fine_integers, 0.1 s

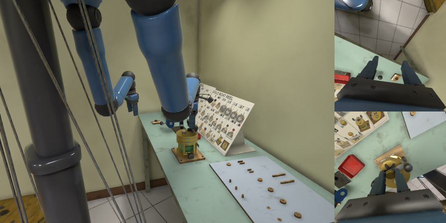R 498 87 166, 0 0 -100, -67 -74 0, 29. L 390 504 162, 11 10 -99, 2 99 10, 64. Base. Camera -166 -581 527, 58 76 -30, 79 -61 -3
49833,8711,16556,29314,-11249,18,2877,38973,50450,16160,423,30332,1538,6424,0,0,0

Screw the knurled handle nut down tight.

49861,8660,16565,31121,-4160,28,2877,38970,50439,16165,423,30332,1539,6424,-1,-3,2
